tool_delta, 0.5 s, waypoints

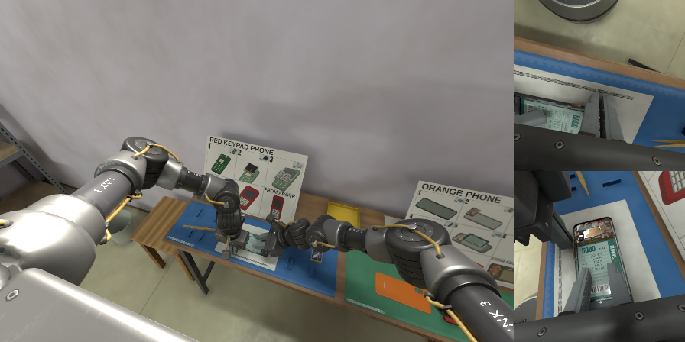R 3 750 383, -68 70 22, 31 0 95, 24. L -85 759 359, 0 100 -1, -95 0 31, 4. Camera 774, 0 70 71, 100 0 0

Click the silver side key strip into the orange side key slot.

R493499504500498501500 L503501501500500500533
